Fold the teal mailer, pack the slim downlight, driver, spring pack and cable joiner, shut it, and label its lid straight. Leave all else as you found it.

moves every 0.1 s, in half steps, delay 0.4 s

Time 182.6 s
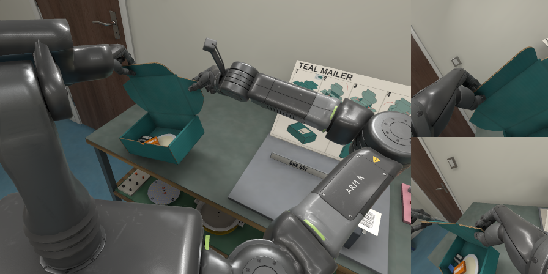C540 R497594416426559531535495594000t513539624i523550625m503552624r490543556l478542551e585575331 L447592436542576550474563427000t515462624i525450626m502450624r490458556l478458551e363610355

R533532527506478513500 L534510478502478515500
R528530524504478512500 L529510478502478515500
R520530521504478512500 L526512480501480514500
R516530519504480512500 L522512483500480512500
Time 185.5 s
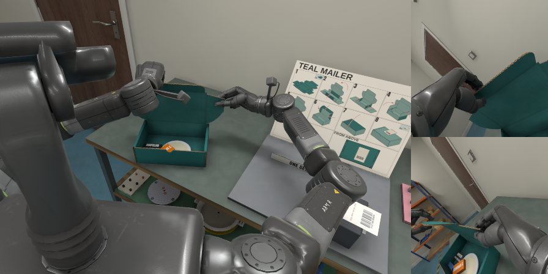C540 R516618433405529490487491599000t513539624i523550625m503552624r490543556l478542551e579614338 L467599425493575566494566425021t514472624i523435626m506438625r490459559l478459553e396607370

L499496495502504497500r500500502l500500501
L499498497r500500502l500500501
hold
Lr500500501l501501502
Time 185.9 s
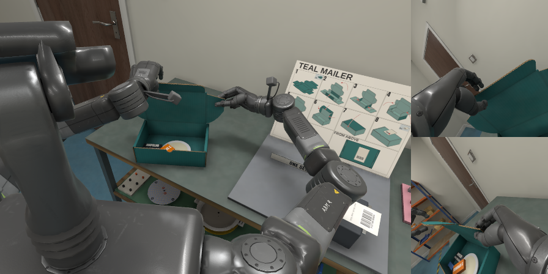C540 R516618433405529490487491599000t513539624i523550625m503552625r490543556l478542551e579614338 L467596423504572569495569428031t515476624i524430625m506431625r490459563l478460557e391610368

hold
Ll501501501
L496498500
L494498499
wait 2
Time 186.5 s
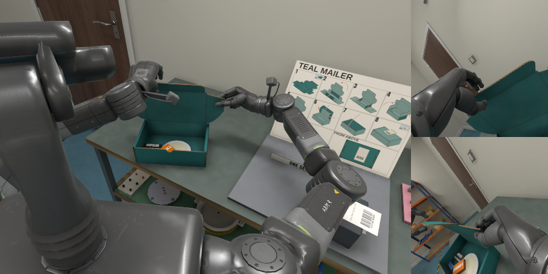C540 R516618433405529490487491599000t513539624i523550625m503552625r490543556l478542551e579614338 L467596423505572569494570428031t515476624i524430625m506431625r490459566l479461560e390610368

hold
L498500499500498500500t500495500i500504500m500504500
L497502501
L496502502m500504500
L496502502500498500500t500496500i500504500m500505500
Lt500496500
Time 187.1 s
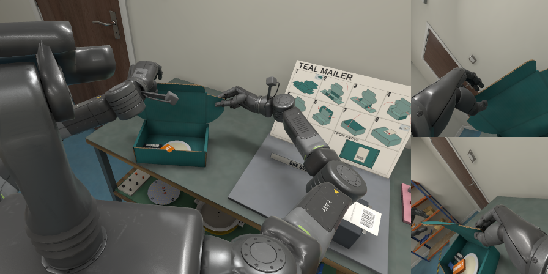C540 R516618433405529490487491599000t513539624i523550625m503552625r490543556l478542551e579614338 L466596423505572569494570428031t515476624i524430625m506431625r490459566l479461560e389610368

Lt500496500i500504500m500505500
Lt500496500i500504500m500505500
Lt500496500i500504500m500505500
Lt500496500i500504500m500505500
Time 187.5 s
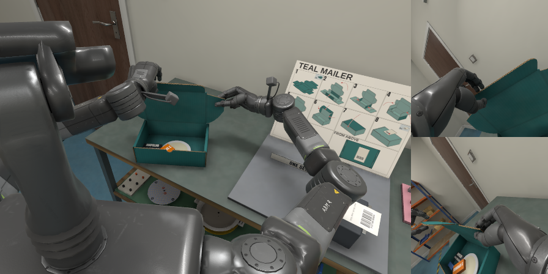C540 R516618433405529490487491599000t513539624i523550625m503552625r490543556l478542551e579614338 L466597423504572569495570428021t515471624i524435625m506435625r490459566l479461560e389611368

L498500496503500499500t500496500i500504500m500505500
L498508492517500499500t500496500i500504500m500505500e487510495
L498516485532500498500t500496500i500504500m500501500
L498524480539500498500t500496500i500504500m500499500
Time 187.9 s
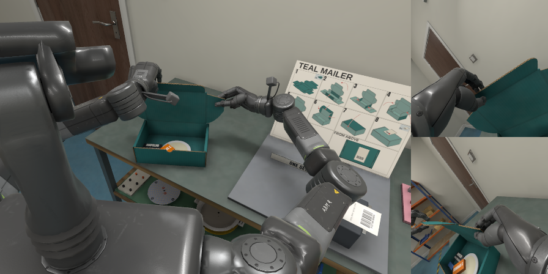C540 R516618433405529490487491599000t513539624i523550625m503552625r490543556l478542551e579614338 L466597423504572569496569428011t515466624i524440625m506442625r490459566l479461560e390611368

L495528481541500497500t500495500i500505500
L496530484541500497500t500495498i499503499m500505498
L497532486541500497500t501485493i498509496m499511495r500500498l500500498e484540481
L499536490540500499500t503475487i496514493m498516492r500500497e488536481
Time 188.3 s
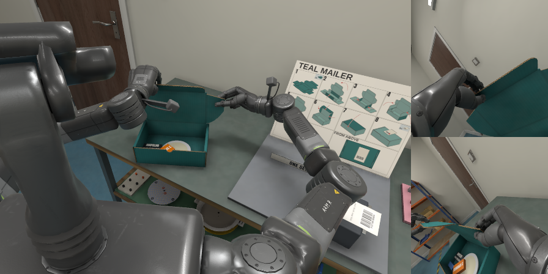C540 R516618433405529490487491599000t513539624i523550625m503552625r490543556l478542551e579614338 L466598422504564577496577436002t515462624i524444625m506446626r490459566l479461560e388613367

L499540495540500499500t503473486i496515493m498516491l501500497e492536481
L497544498540500499500r500500497e497538482
L496544502539500498500r500500497l501499497e502534485
L498532503524500498500
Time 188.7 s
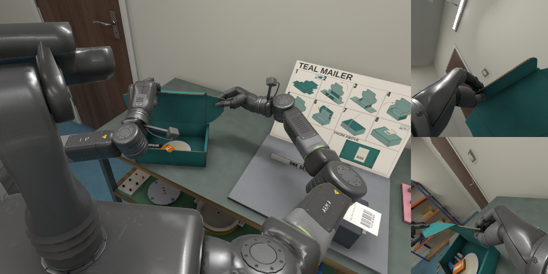C540 R516618433405530490487491599000t513538624i523550625m503552625r490543556l478542551e579614338 L465603419505539592498592461000t515459624i524445626m507445626r490459565l479461559e384622363

Lr500500497l500500498
Ll500500498
L501508503r500499497l500500498
hold
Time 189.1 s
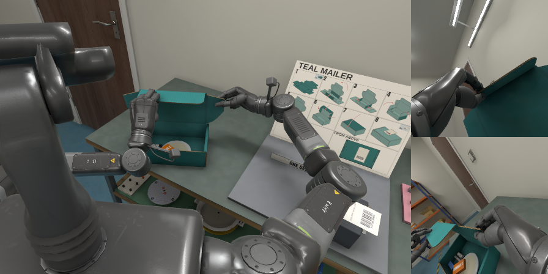C540 R516618433405530490487491599000t513539624i523550625m503552625r490543556l478542551e578614338 L465609419506511599499599489000t516458623i522445625m509445625r490460562l479461556e383629359

Lm496517492l500499498
Lr499499498
hold
hold
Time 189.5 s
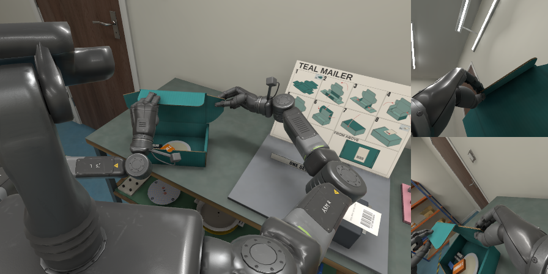C540 R516618433405530490487491599000t513539624i523550625m503552625r490543556l478542551e578614338 L465610419506506600500600494000t516458624i522445625m509445625r491460559l479460553e383630359

L497502501495500501500t504474487m499516491r500499499l500499499
L497488501481500500500
L497474501467500501500
L499466502459500503500e499468513
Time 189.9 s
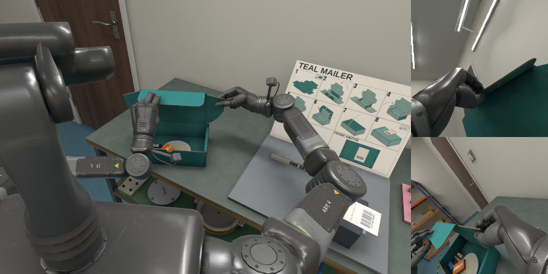C540 R516618433405530490487491599000t513539624i523550625m503552625r490543556l478542551e578614338 L466610419506506600500600494000t515458623i522445625m506445626r490458556l479459551e384630359

L500462504456500504500i499513494m495517490e505462519
L499460509457500502500e510458522
L499466509461500502500e512462519
L500476504476500502500
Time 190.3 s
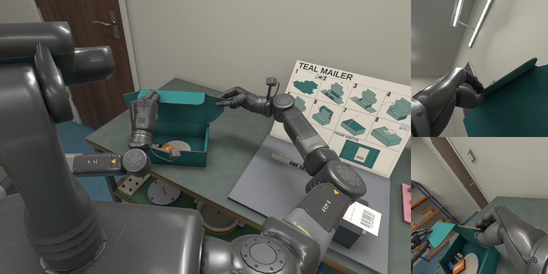C540 R516618433405530490487491599000t513539624i523550625m503552625r490543556l478542551e578614338 L465608419506516598499599484000t516458624i522446625m510446625r490457556l478458551e383628360

Li497511495m497516491
hold
L499496497500500500500
hold
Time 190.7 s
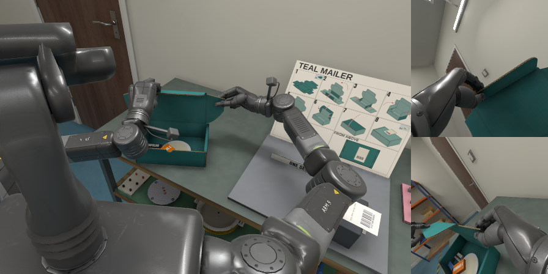C540 R516618433405529490487491599000t513539624i523550625m503552625r490543556l478542551e579614338 L465602420505544590497590456000t516458624i524446625m508446625r490457556l478458551e384620364

hold
hold
Lt501486495i498506498m499508496
Lt500501500i500501500m500501500
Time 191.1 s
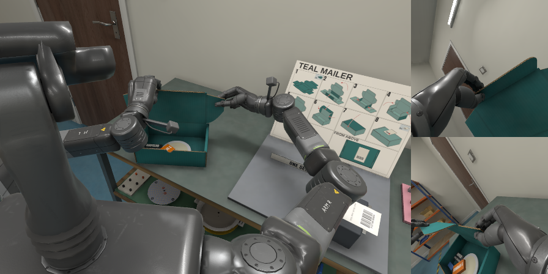C540 R516618433405530490487491599000t513539624i523550625m503552625r490543556l478542551e579614338 L466601421505548587497588452000t515458623i524446625m507446625r490457556l478458551e385619364

Li500499500m500499500
Lt500501500i500499500m500499500
Lt500501499i500498499m500498499
Lt500502500i500497500m500497500
Lt500510500i500491500m500491499r500500503l500501503
Lt500513501i500488500m499489500r500501504
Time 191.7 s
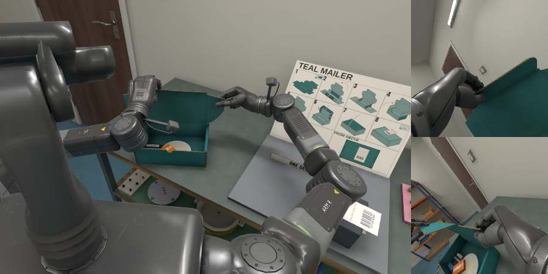C540 R516618433405530490487491599000t513539624i523550625m503552625r490543556l478542551e579614338 L466601420505548587497588452000t515460624i525445625m507445626r490457556l478458551e385619364

Rt503533483m502489493 Li499491500r500502507l501502506
Lr500501504l500501503
Rm501490495 Lt500503500r500500504
R499502497t502532484m499495498 Lr500500502l500500502
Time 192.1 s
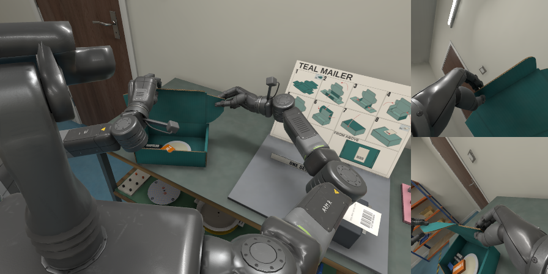C540 R516618433405530490487491599000t513539624i523550625m503552625r490543556l478542551e579614338 L466601421505548587497587452012t515466624i525438625m507438625r490458557l478459552e385619364

Lr500500502
Rt503533483m499493497 Lr500500502
Lr500500502l500500502
hold
L496494491r500501501l501500501
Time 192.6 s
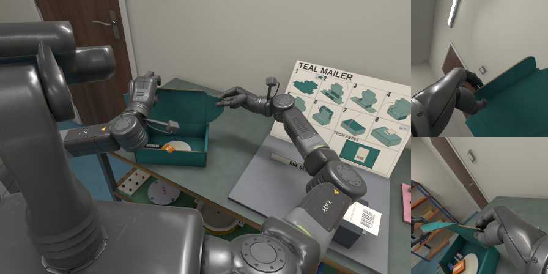C540 R516618433405529490487491599000t513539624i524550625m507552625r490543556l478542551e579614338 L466601420505548587497587452028t515474624i524432625m506432625r490459563l478460557e385619364

L496486476l501500501
L496478456498500499500
L500474434496502500500e508490507
L507496430485506502500e512494507
L520538440469514505500e513508501
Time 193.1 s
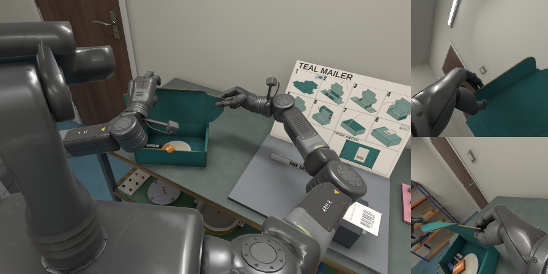C540 R516618433405529490487491599000t514539624i524551625m506552625r490543556l478542551e579614338 L465600419505548587497587452028t515475624i524432625m506432625r490460566l479461559e385619364

L529574455455518508500e514522497
L531588463448520509500e512526496
L534588483448522509500e508524495
L538590511449524511500e508518495
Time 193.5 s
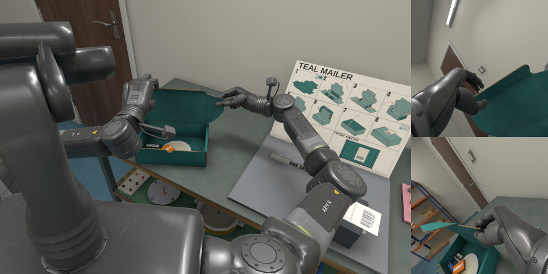C540 R516618433405529490487491599000t514539624i524551625m506553625r490543556l478542551e579614338 L467599407507555583494584446028t515475624i524432625m506432625r490460566l479461560e386618365

Rt504532483i495481489 L541590536450524514500e510510499
L541588548449524516500
L536584557451522515500
L534584564453518516500
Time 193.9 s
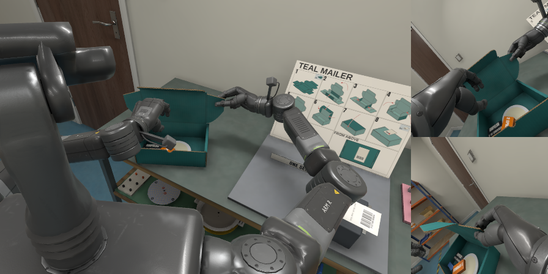C540 R516618433405529490487491599000t514539624i524551625m506553625r490543556l478542551e579614338 L474618401514580558480560422028t515475624i524432625m506432625r490460566l479461560e389622364

L523566556466510514500
L511532528484504507500
L500506507
hold
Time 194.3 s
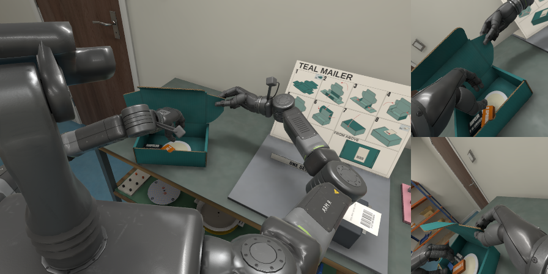C540 R516618433405530490487491599000t514540624i523551625m506553625r490543556l478542551e579614338 L482637410510597524462526411028t515475624i524432625m506432625r490460566l479461560e393623365

hold
hold
hold
Rt503527487i496483492m500493497 L500512500t500495500i500504500m500505500
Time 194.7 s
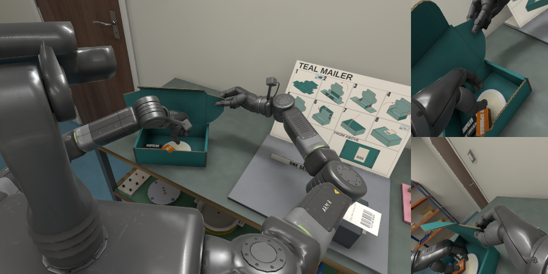C540 R516618433405529490487491599000t514540624i523551625m506553625r490543556l478542551e579614338 L484644415506599512458513410028t515475624i524432625m506432625r490460566l479461560e398623366

Rt503524489i497485493m500494497 L499528502
Rt503522491i497487495m499495498 L498538499i500504500m500505500
Rt501520491i495487494m499496498 L498536499t500496500i500504500m500505500
Rt501519492 L498530499t500497500i500504500m500505500
Ri495488495 L498526499t500497500i500504500m500505500e498506496
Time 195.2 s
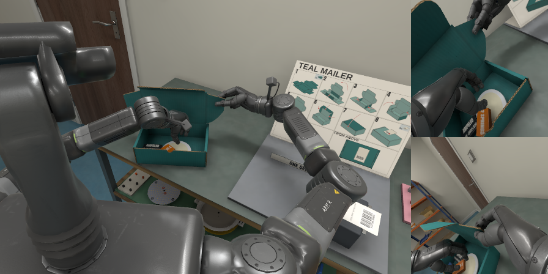C540 R516618433405530490487491599000t514540624i523551625m507553625r490543556l478542551e579614338 L484644415506599513458514410027t515474624i524432625m506433625r490460566l479461560e398623366

Rt501518493i496489496m499497499 L497520501t500496500i500505500m500504500
Ri496490496 L497514501t500496500i500504500
Rt501517494 L498512499t500496500i500503500
L500512500t500497499m500503499l500500499
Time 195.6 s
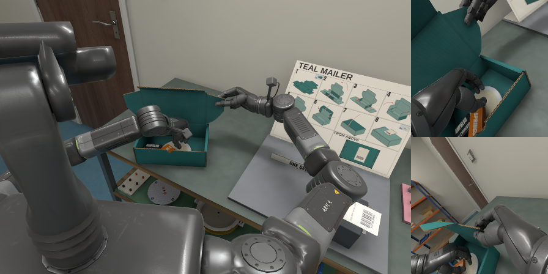C540 R516619433405530490487491599000t515539624i525551625m507553625r490543556l478542551e579614337 L484652415506599513458514410015t515468624i524438625m506440626r490460566l479461560e398627364

L507512504t501492498i499504499m500505498r500500498l500500498
Ri498490496m500496498 L513512510t501488496i499506498m500506497r500500497l500500497
L518510513t501491497r500500497
L520506514t500507503i501498501m500496502r500500502l500500502
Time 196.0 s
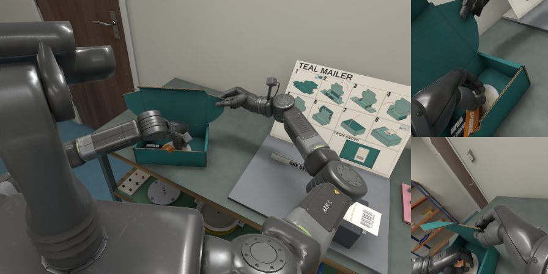C540 R516618433405530490487491599000t514539624i524552626m506553625r490543556l478542551e579614337 L484655415506599513458514410006t515464624i524443625m506443626r490460566l479461560e397628364

Rm500497499 L521504512t500509504m500496502r500500502l500500502
L519506511t500510504
L512508507t501509503m500499500r500500501l500500501
hold
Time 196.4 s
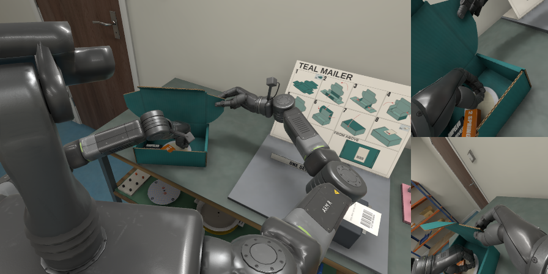C540 R516619433405530490487491599000t514539624i524552626m506553625r490543556l478542551e578614338 L487656417506599513458514410000t515455621i523446624m506448624r490460563l479460557e400628364

Lt504505501
hold
Lt505504501
L500508496t505509501i500495500m500495500
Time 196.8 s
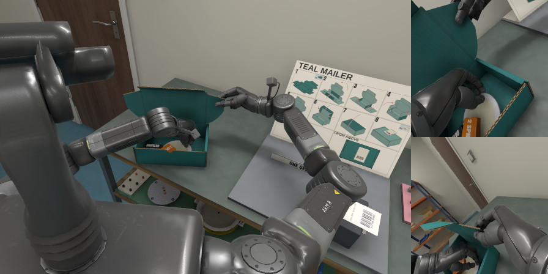C540 R516619433405530490487491599000t514539624i524552626m506553625r490543556l478542551e578614338 L490655420506599513458514410004t512463625i524444625m506444626r490460566l478461559e404627365

L500496496t505515500i500491500m500491500
Rt502516494 L500486496500502504500t505516500
L500478493503506514500t503514500
L498478492506510517500t499502500i500498500
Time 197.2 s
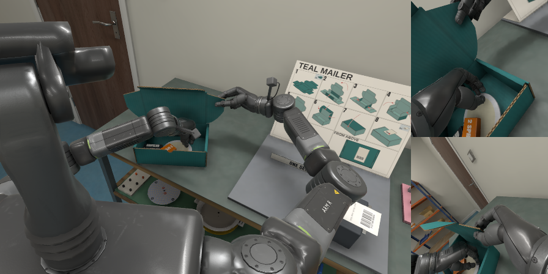C540 R516619433405530490487491599000t514539624i524552626m506553625r490543556l478542551e578614338 L490655420506599513458514410005t513464624i524444625m506444625r490460566l478461560e404627365

L497484493505510519500t497495500
L496494495503506514500t497493500
hold
Lt499497500
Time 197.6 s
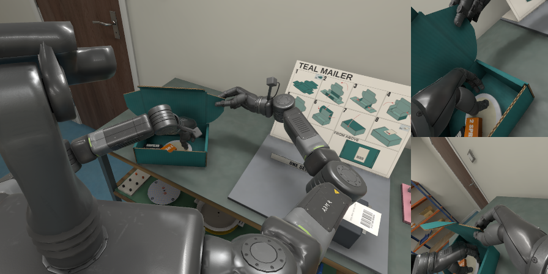C540 R516619433405529490487491599000t515539624i524552626m506553625r490543556l478542551e579614338 L490653420502599513456513411028t518478625i524436625m506435625r490460566l478461560e405625366

L498498499500502500500
hold
L497498498500500500500
hold
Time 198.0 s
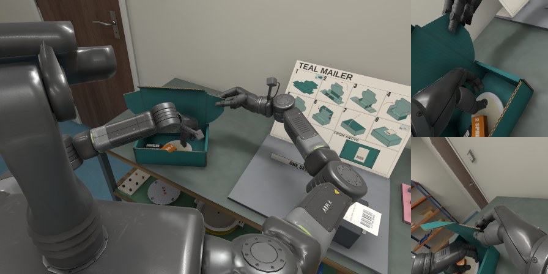C540 R516619433405530490487491599000t515539624i524552626m506553625r490543556l478542551e579614337 L490651419493598516451511414023t515473625i524435625m506435625r490460566l478461560e406622367

Lt500508500i498503500m499503501
Lt502513501i498506499m499506498
Lt503517501i499506498
Lt503515501i500506498m499506497
Lt501512500i500506498m499506497
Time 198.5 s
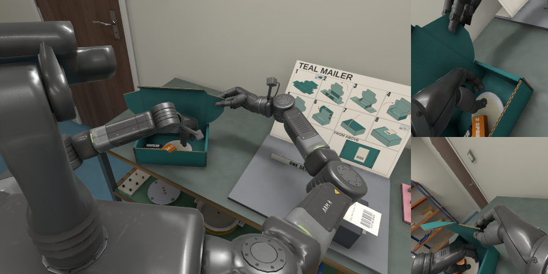C540 R516619433405530490487491599000t515539624i524552626m506553625r490543556l478542551e579614337 L490651419493598516450511414022t515472625i524435625m506435625r490460566l478461560e406622367

Lt500509500i499506498m500506497
Lt499508500i499506498m500506497
Lt499507500i499506498m500506497
Lt499507499i499506497m500506496
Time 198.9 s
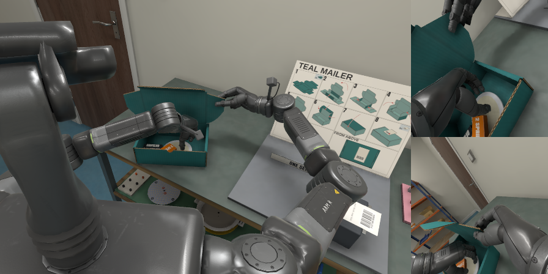C540 R516619433405530490487491599000t515539624i524552626m506553625r490543556l478542551e579614337 L490651419493598516450511414033t518490626i522442624m505442623r490460566l478461560e406622367

Lt499508498i499506497m500505496
Lt499508498i499506497m500505496
Lt499505499i500506497m500505496
Lt500502500i500506497m500505496
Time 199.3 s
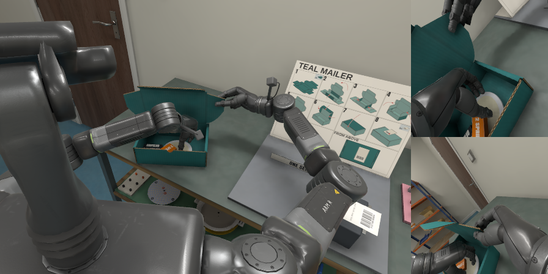C540 R516619433405530490487491599000t515539624i524552626m506553625r490543556l478542551e579614337 L490651419493598516450511414035t517500626i521450621m505450619r490460566l478461560e406622367

Lt500502500i499505497m501505496
L498500499t500503500i499505497m501505496
L499504497t499505499m500505496
L499510497i500502498m500504496
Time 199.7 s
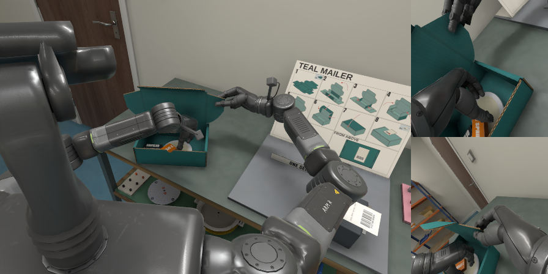C540 R516619433405530490487491599000t515539624i524552626m506553625r490543556l478542551e579614337 L490651419493598516450511414036t516508624i521457617m505456614r490460566l478461560e406622367

L499512497m500504495
L498512499i500501499m500504496
L498510499i500501498m500504495
L500506500m500504495
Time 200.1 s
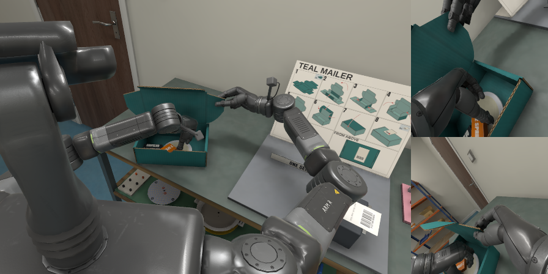C540 R516619433405530490487491599000t515539624i524552626m506553625r490543556l478542551e579614337 L490652419493598516450510414035t515512623i520463614m505462609r490460566l478461560e406622367

L504502505i500501498m500504495
Rt503516493 L509500508t502498501i500501498m500503495
L511500509t503498501i500501498m500503495
L509500508t504498501i500501498m500503495
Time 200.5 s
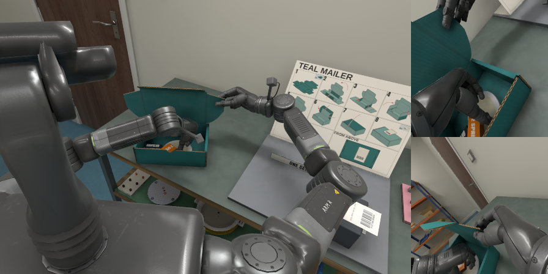C540 R516619433405530490487491599000t515539624i524552626m506553625r490543556l478542551e579614337 L490655419493598516450511414033t515514622i520464612m505467603r490460566l478461560e406624367

L509500508i500501498m500503495
L512498507i499501498m500502496
L511498509i499501498m500501497
L508500507t501498501i500501498m500500498
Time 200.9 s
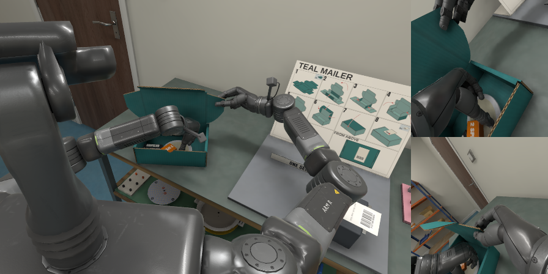C540 R516619433405530490487491599000t515539624i524552626m506553625r490543556l478542551e579614337 L492655421493598516450510414032t515515622i520466609m505471597r490460566l478461560e409624367

Li500501498m500500498
Li500501498m500500498
Li500501498m500500498
Li500501498m500500498
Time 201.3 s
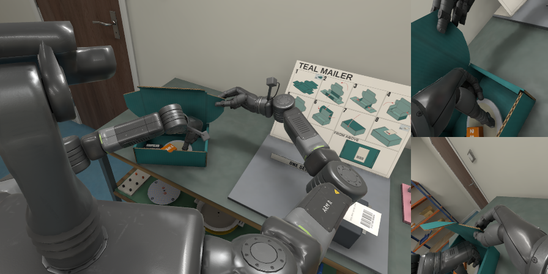C540 R516619433405530490487491599000t515539624i524552626m506553625r490543556l478542551e579614337 L494655423493598516450510414030t516516622i519467607m505474592r490460566l478461560e411623367

L498498499t501497501i500501498m500500498
L498492499i500501498m500500498
L497486498t502498501i500501498m500500498
L487488490t502498501i500501498m500500498e485492502
L475492483t499499500m500500498
L472498481t498500500i500500498
L477502484i500500498m500499498
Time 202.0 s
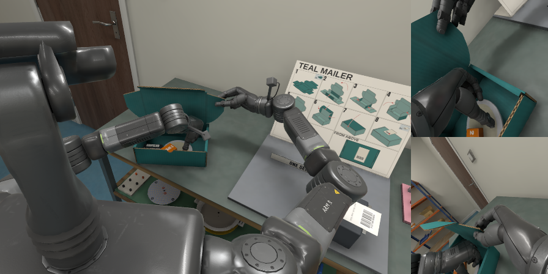C540 R516619433405530490487491599000t515539624i524552626m506553625r490543556l478542551e579614337 L495655423493598516450510414029t516515622i519469603m505474588r490460566l478461560e412623367

L487508490
L494514494i500501498m500499498
L499512497i500501498m500499498
L498510499
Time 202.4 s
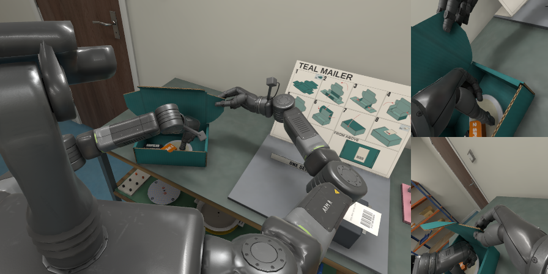C540 R516619433405530490487491599000t515539624i524552626m506553625r490543556l478542551e579614337 L491653420493598516450511414027t516513623i519470600m505474585r490460566l478461560e408622367

L501510503t501499500i500500498m500500498
L506510506t502498501m500500498
L509508508t503498501i500500498
L511506509t505499501i500500498m500499498
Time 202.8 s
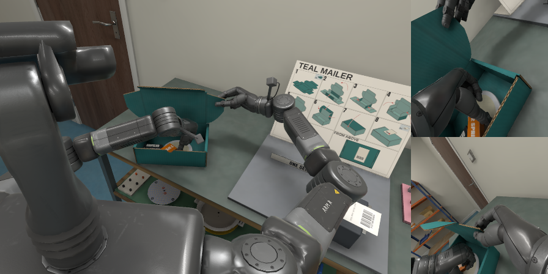C540 R516619433405530490487491599000t515539624i524552626m506553625r490543556l478542551e579614337 L490655419493598516450511414028t515514622i519470598m505472583r490460566l478461560e406623367

L511504509t502497501
L511504509t502495502i500500498m500499498
L511502509t503493503i500500498m500499498
L511502509
